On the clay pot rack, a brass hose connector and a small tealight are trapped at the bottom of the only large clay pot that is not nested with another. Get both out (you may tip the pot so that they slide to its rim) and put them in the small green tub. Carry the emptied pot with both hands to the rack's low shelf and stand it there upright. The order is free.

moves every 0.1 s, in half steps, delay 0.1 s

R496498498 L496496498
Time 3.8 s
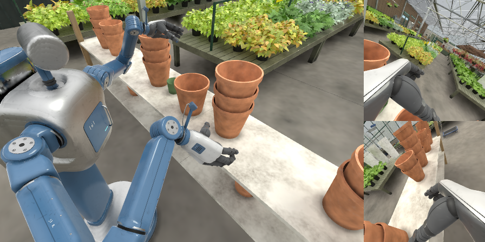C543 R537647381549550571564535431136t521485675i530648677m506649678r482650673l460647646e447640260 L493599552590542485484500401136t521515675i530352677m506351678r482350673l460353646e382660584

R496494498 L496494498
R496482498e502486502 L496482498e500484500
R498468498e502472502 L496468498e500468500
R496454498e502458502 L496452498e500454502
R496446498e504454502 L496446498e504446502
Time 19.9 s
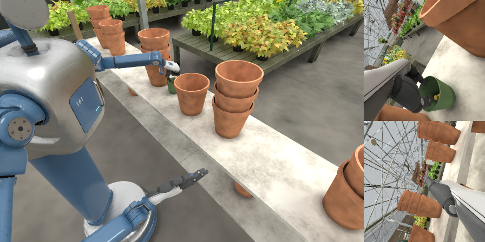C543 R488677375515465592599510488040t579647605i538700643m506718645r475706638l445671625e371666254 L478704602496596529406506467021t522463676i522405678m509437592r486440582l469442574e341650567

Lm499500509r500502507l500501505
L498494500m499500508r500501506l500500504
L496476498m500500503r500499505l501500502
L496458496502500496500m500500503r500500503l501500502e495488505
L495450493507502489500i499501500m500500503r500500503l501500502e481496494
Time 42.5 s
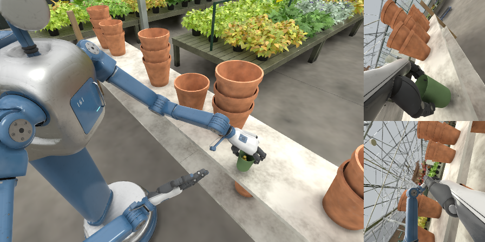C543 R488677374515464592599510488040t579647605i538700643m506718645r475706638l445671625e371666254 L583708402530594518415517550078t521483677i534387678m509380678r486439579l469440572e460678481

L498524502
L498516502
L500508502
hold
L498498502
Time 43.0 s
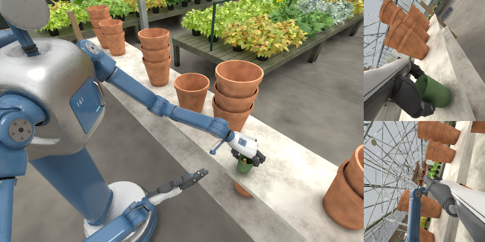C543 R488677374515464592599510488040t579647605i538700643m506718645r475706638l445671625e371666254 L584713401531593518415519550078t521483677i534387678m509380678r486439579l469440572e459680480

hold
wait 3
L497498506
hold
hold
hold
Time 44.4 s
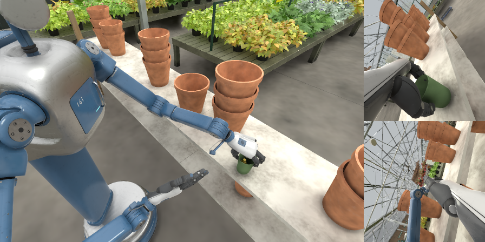C543 R488677374515464592599510488040t579647605i538700643m506718645r475706638l445671625e371666254 L584714402531593518415519550080t521484677i534386678m509379678r486439579l469440572e458680480

Li500499500m500499500
Lt500502500i500497500m500497500
Lt500507500i500491500m500494500r500502503l501502503
Lt500511500i500489500m500491500r500502505l500501505
Lt500511500i500488500m500490500r500504506l501503508
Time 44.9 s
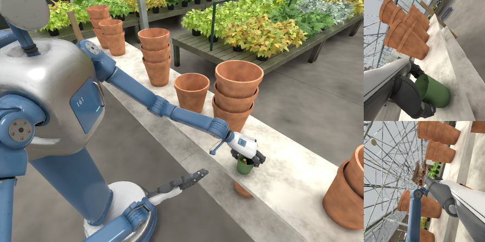C543 R488677374515464592599510488040t579647605i538700643m506718645r475706638l445671625e371666254 L584714402531593518415519550088t521488677i534381678m509376678r486439580l469441572e458680480

Lt500510500i500489500m500490500r500502508l500501504
Lt500509500i500489500m500490500r500501505l500500502
Lt500509500i500490500m500489500r500500503l500500502
Lt500510500i500491500m500489500r500500503
Lt500510499m500492500l501500502
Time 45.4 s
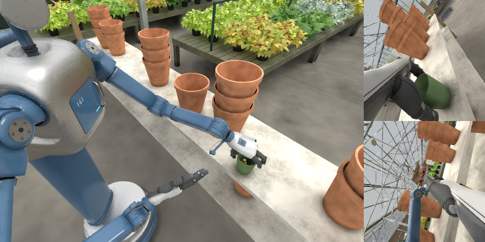C543 R488677374515464592599510488040t579647605i538700643m506718645r475706638l445671625e371666254 L584714402531593518415519550124t521505677i534362678m509359678r486443589l469443580e458680480

Lt500507499i500497500r500500503l501500502
Li500495499r500500502l501500502
Lr500500502
Ll500501501
Ll500501501
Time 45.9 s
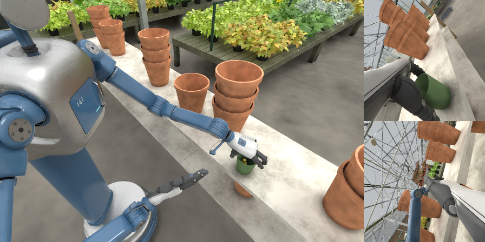C543 R488677374515464592599510488040t579647605i538700643m506718645r475706638l445671625e371666254 L584714402531593518415519550136t521516675i534351677m509351678r486443594l469444584e458680480

hold
Ll501501501
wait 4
L498492502
L498468502
L498438502
L496408502e537464514
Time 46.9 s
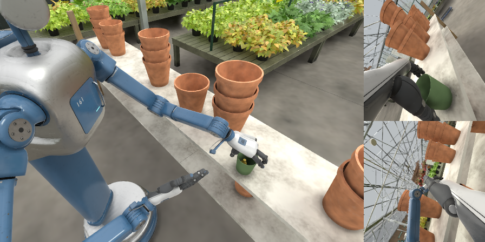C543 R488677374515464592599510488040t579647605i538700643m506718645r475706638l445671625e371666254 L584710402531593518415519550136t521516675i534351677m509351678r486443594l470445585e459680480

L488394501e547452526
L476390499e540456521
L464400496e525470507
L464420496
L472442497
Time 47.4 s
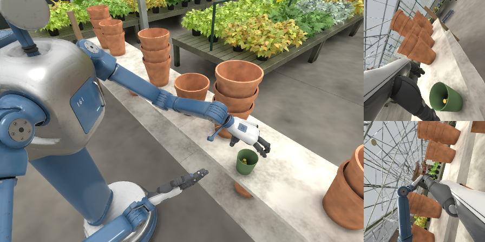C543 R488677374515464592599510488040t579647605i538700643m506718645r475706638l445671625e371666254 L578684400532593517416520550136t521516675i534351677m509351678r486443594l470445585e466671485

L484470498
hold
L500498504
hold
hold
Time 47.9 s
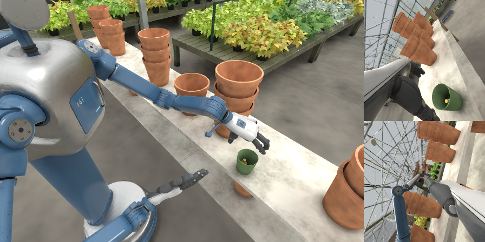C543 R488677374515464592599510488040t579647605i538700643m506718645r475706638l445671625e371666254 L576680400531593518415519550136t521516675i534351677m509351678r486443594l470445585e467670485

hold
Lt507496502i500496499m500499500
Lt548467502i501487495m499488498r500501507l500500502
Lt580425484i502467481m499469493r498490545l499500520
Lt572389455i503457471m498449480r491433575l488469557
Lt518380435i503459466m498455477r491369546l476408551
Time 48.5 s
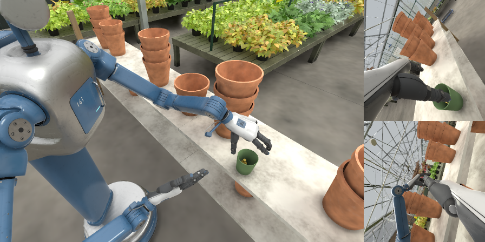C543 R488677374515464592599510488040t579647605i538700643m506718645r475706638l445671625e371666254 L576680400531593518415519550114t592463669i535329667m508326674r484441627l470446600e467670485

Lt479414448i502476477m498469477r492374498l471392515
Lt470457475i501490488m499484485r497430473l483423481
Lt485486492i501495494r500481486l496473482
Lt491494498r499490490l502488489
L505484507498498496500t494497499r499491491
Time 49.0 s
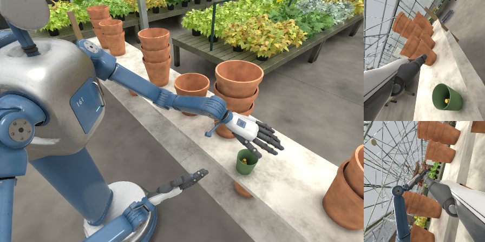C543 R488677374515464592599510488040t579647605i538700643m506718645r475706638l445671625e371666254 L576680400531593518415519550041t583354606i538301643m506283645r476301645l442330626e467670485

L520460514495496487500i500496495l501495495
L534432522494496479500i500496495r500498498
L543414529493496475500
L547404532491494473500
L548402534491494471500i500496495
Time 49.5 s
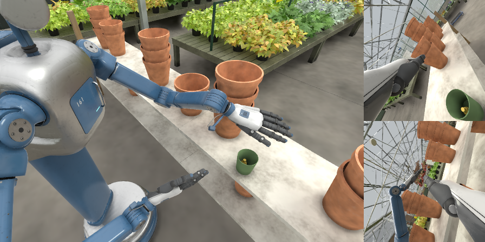C543 R488677374515464592599510488040t579647605i538700643m506718645r475706638l445671625e371666254 L586663405546588515418535545040t579353606i538300642m506282645r475295639l443325621e469667488

L544400533491496471500i501495494e514478516
L542398535491496471500e514478520
L540398537489498471500i500497497
L536400536489498471500i500497496
L534396540489500471500
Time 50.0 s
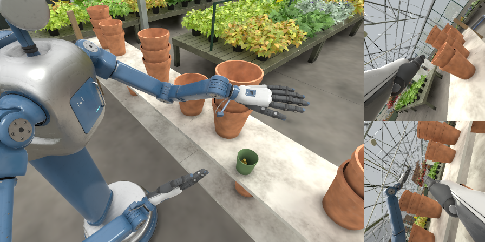C543 R488677374515464592599510488040t579647605i538700643m506718645r475706638l445671625e371666254 L597640412564576510427556539042t579353606i538296638m506282645r475295639l443325621e472663491

L530396540489500471500i500500499
L529396544487502472500i500502502
L525398543487504472500e507482523
L524398549487506470500e507480529
L522398551487506470500e505482529
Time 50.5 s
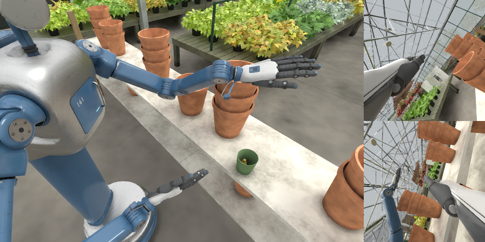C543 R488677374515464592599510488040t579647605i538700643m506718645r475706638l445671625e371666254 L606612422580560502443575534042t579353606i538296637m506282645r475295638l444325621e474659496

L520400557485510472500
L517402560485514474500
L514408572483518476500
L512416584480522478500
L509436594480528484500
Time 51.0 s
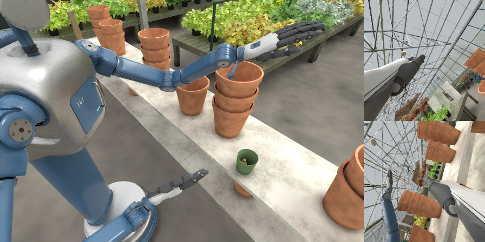C543 R488677374515464592599510488040t579647605i538700643m506718645r475706638l445671625e371666254 L612585438591538484468591527042t579353606i538296637m506282645r475295638l444325621e474651512

L505460599479532490500
L498482600478532497500
L493502596479530504500
L492514588481526508500
L490526585482524514500
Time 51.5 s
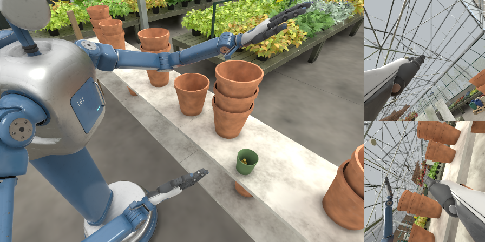C543 R488677374515465592599510488040t579647605i538700643m506718645r475706638l445671625e371666253 L612579457586530458476595520042t579353606i538296637m506282645r475295638l443325621e467636538

L486536587482524518500e459376592
L481544594480526520500e457388576
L473558595479528524500e461406558
L468560599479526526500
L465564595481526528500
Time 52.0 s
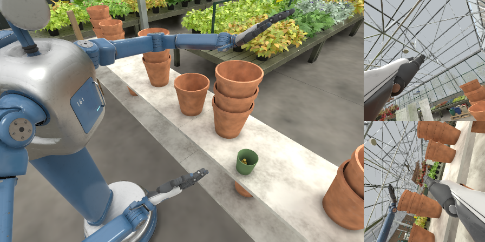C543 R488677374515465592599510488040t579647605i538700643m506718645r475706638l445671625e371666254 L607590479569532435466593509042t579353606i538296637m506282645r475295638l443325621e455611560

L461566590481524528500
L460566586478524530500
L456568581478522530500
L453570579478520530500
L449570577478520530500
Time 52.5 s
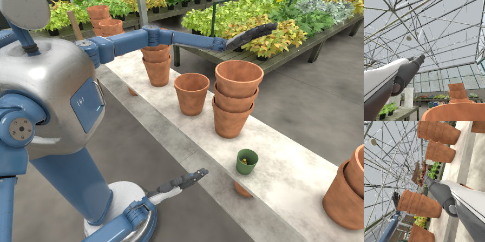C543 R488677375515465592599510488040t579647605i538700643m506718645r475706638l445671625e371666254 L594609504545530416444583499042t579353606i538296637m506282645r475295638l444325621e445604569

L447572574478520530500
L446574570478520530500
L444576566478518530500
L442574564476518529500
L438576561476518531500
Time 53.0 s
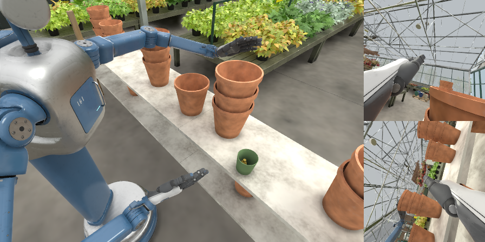C543 R488677375515465592599510488040t579647605i538700643m506718645r475706638l445671625e371666254 L580628522524520405424565495042t579353606i538296637m506282645r475295638l443325621e440607571

L437578557476518531500
L433580553478518530500e507522493
L432580546478518530500e509526491
L433580542478518530500
L429586538476518531500
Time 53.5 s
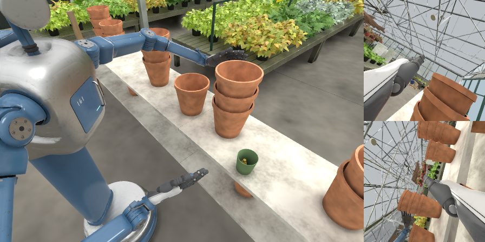C543 R488677375515465592599510488040t579647605i538700643m506718645r475706638l445671625e371666254 L564645535508506401410544495042t579353606i538296637m506282645r475295638l443325621e438611572

L428588534476516531500
L426588530478516532500
L425588525478516530500
L423590519478516530500
L422592513478516532500
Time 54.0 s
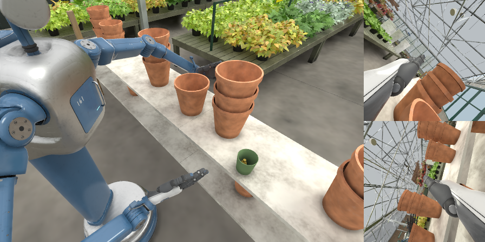C543 R488677375515465592599510488040t579647605i538700643m506718645r475706638l445671625e371666254 L545667544497486401402518501042t579353606i538296637m506282645r475295638l443325621e435621571

L425588507478516530500
L431580502481514526500e507552477
L442566499486512520500e509542477
L454550497490508517500
L466536494493506511500
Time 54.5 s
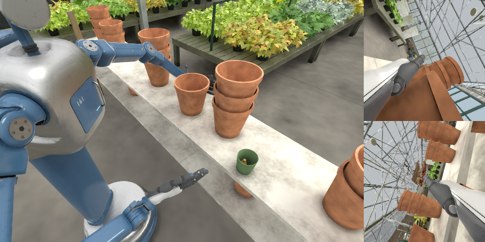C543 R488677375515465592599510488040t579647605i538700643m506718645r475706638l445671625e371666254 L527687547492468406401494511042t579353606i538296637m506282645r475295638l443325621e433633568

L474524495495506507500
L485514494498504504500
L493504495498502502500
hold
hold
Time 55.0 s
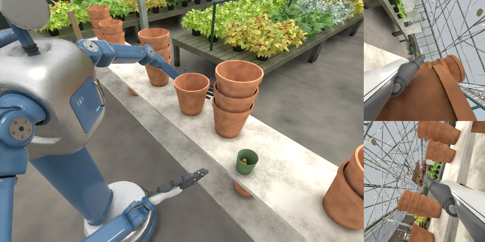C543 R488677375515465592599510488040t579647605i538700643m506718645r475706638l445671625e371666254 L524691547491464407401491513042t579353606i538296637m506282645r475295638l443325621e433636567

hold
hold
hold
L497496494
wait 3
L493496489
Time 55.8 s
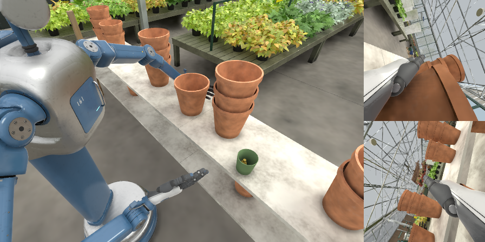C543 R488677375515465592599510488040t579647605i538700643m506718645r475706638l445671625e371666254 L524691546491464407401491513042t579353606i538296637m506282645r475295638l443325621e433636567

L488496482
L485496476
L483496474
L481496470
L481498470
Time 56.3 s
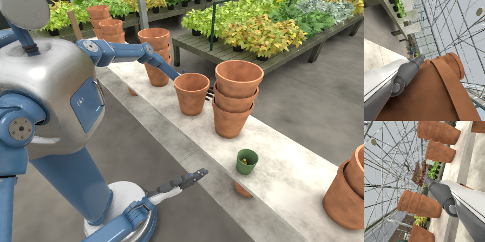C543 R488677375515464592599510488040t579647605i538700643m506718645r475706638l445671625e371666254 L521691542491464407401491513042t579353606i538296637m506282645r475295638l443325621e431633570

L481498472
L480496463
L479496457
L479494457
R496498496 L484494466
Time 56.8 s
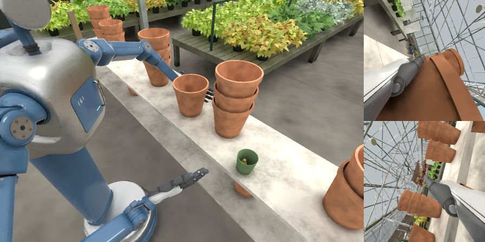C543 R488677375515465592599510488040t579647605i538700643m506718645r475706638l445671625e371666253 L517691535490466406401492514042t579353606i538296637m506282645r475295638l443325621e427629573

L489496475
L492496483t500500499
hold
hold
Lt499499500
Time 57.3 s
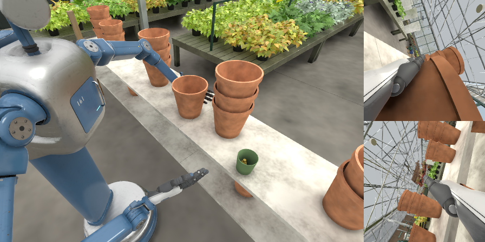C543 R488677375515465592599510488040t579647605i538700643m506718645r475706638l445671625e371666254 L516691533490466407401491514042t578352605i538296637m506282645r475295638l444325621e426628574

R496498496 L495496489498500502500t502500500
L496496483498504502500t499500500
L495496475496506502500t500500501
L492494467496510502500t499500501
L490494461496512502500l499501501
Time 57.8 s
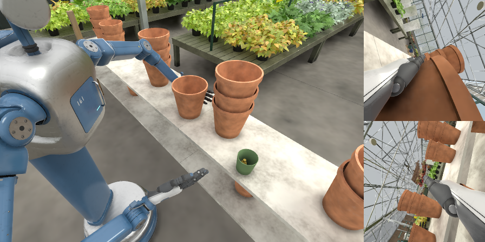C543 R488676375515465592599510488040t579647605i538700643m506718645r475706638l445671625e371666253 L516691531486467407402491517042t580353605i538296637m506282645r475295638l444325620e427628574

L487494456496512502500t499500500
R496498498 L483494456496510502500t501501500
R496498498 L479494459t500500501l500501501
L478494463496504502500
L478496465496504502500t498499500
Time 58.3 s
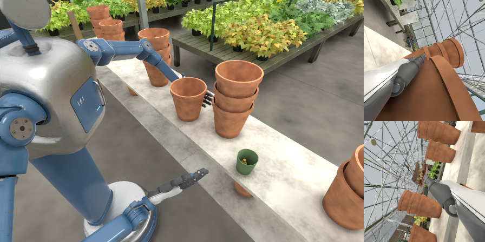C543 R488677375515464592599510488040t579647605i538700643m506718645r475706638l445671625e371666253 L513691524480467408403491524043t581353606i538296637m506282645r475295638l443326621e427628573

L478496465496504502500t496498500e506500497
L481496470
L485496474496502504500t497499500
Lt502501500
Lt502501500
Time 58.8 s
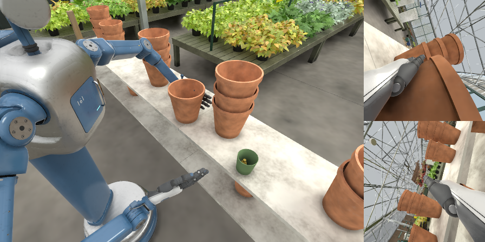C543 R488677375515465592599510488040t579647605i538700643m506718645r475706638l445671625e371666254 L510691519478467408404491527041t576351606i538296637m506282645r475295638l444326621e427626574

hold
L493494491496500502500
R498498502 L497496494t501500499
R501502528500498500500 L505496507496494502500
R503506559500496500500 L514494520496488502500
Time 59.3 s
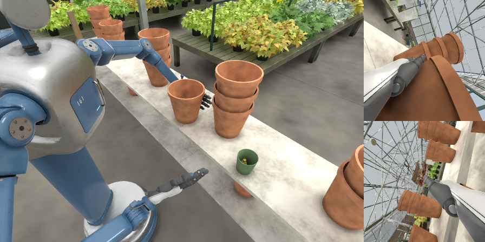C543 R488677377514465592599510489040t579647605i538700643m506718645r475706638l445671625e372667255 L510691519478466408404491526042t579352605i538296637m506282645r475295638l443326621e427627574

R508508589500494498500 L515496530498480502500
R512510606498492496500 L508498531498474502500t500500501l500499500
R513514612495492493500 L497500528500472502500
R513514610493492489500 L490498519500472500500
R514514608491492487500 L484496512500472500500
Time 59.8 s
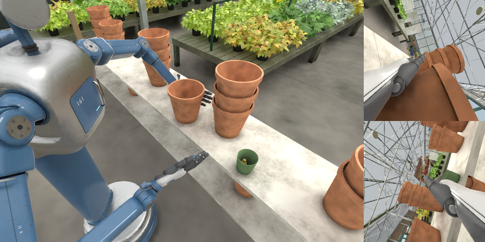C543 R491680401507465593600506495040t579647605i538700643m506718645r475706638l445671625e381679267 L513691526496465406401491508042t580353606i538296637m506282645r475295638l443325621e423625576

R514514608489490487500e584528558 L483496508498472500500t501500500
R514514608491488493500e590518557 L483496508500472502500
R513514610494486497500 L483498508500472502500t502501500
R511514612496484502500e595504563 L481496508500472500500t499500500
R511514612498482504500e599498566 L479498504500472500500t501500500
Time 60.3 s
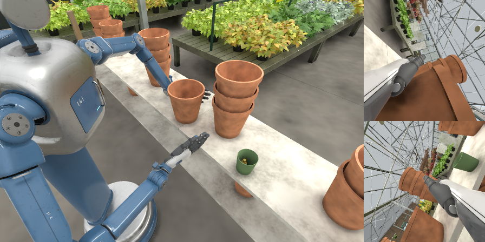C543 R494684430494468595600498506040t579647605i538700643m506718645r475706638l445671625e401686283 L511691529520465408402490482043t581353606i538296637m506282645r475295638l443325621e413621581

R513514610497482506500e594496571 L480496502500472500500t498499500
R511514612497482508500e587496579 L480496500498474500500
R513512610499484508500e585492584 L478496499498474500500
R513512612499484508500e582488590 L478498495500474500500
R517512613497484506500e581484598 L480498496500474500500
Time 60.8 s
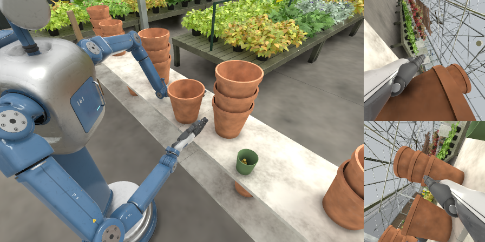C543 R497688459480466592597503523040t579647605i538700643m506718645r475706638l445671625e425685302 L507691531542465416410490458042t580353606i538296637m506282645r475295638l443325621e408617583

R519512613497484506500 L480496496498474498500t502501500
R523512609497486506500 L481496494498474498500t502501500
R528510608497488506500 L481496492498474498500t500500499
R536506605498490504500 L483496490498472498500t498499500
R541504599498490504500 L483496488498474500500
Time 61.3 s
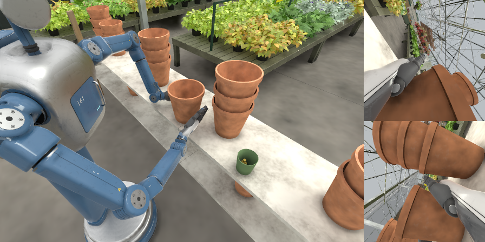C543 R502691488468464588592508537040t579647605i538700643m506718645r475706638l445671626e445679329 L504691531562465429423491437042t580353605i538296637m506282645r475295638l443325621e405617584

R543500583 L484496486498474500500
R541498565496498502500 L483496488498474498500t501500500
R536498551 L485496486500476498500t502501500e517524490
R533496542498500500500 L487496486500478498500t498499500
R524498533 L491494489498484498500
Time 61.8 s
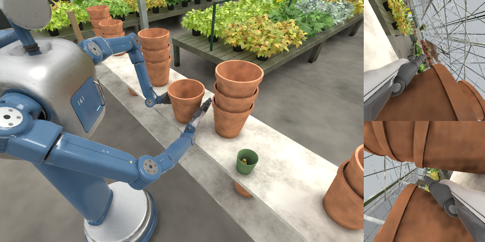C543 R512691508463464586590509542040t579647605i538700643m506718645r475706638l445671625e455670355 L501691530577466446440491420042t581353606i538296637m506282645r475295638l443325621e406620583

R517498524 L493496493498490498500t501500500
L496496496498494496500t502501500
hold
R498498496
Lt499500500
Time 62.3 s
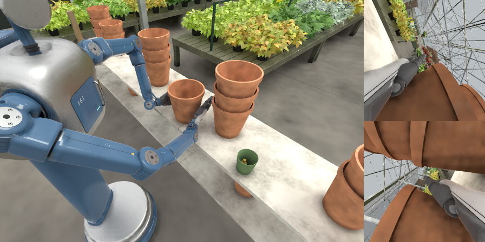C543 R516691512463464586590509542040t579647605i538700643m506718645r475706638l445671625e456667364 L500691529581465453447491416042t581353606i538296637m506282645r475295638l443325621e408623582

Lt498499500
hold
hold
R496494498 L496496498t501500500
R495494495 Lt502501500
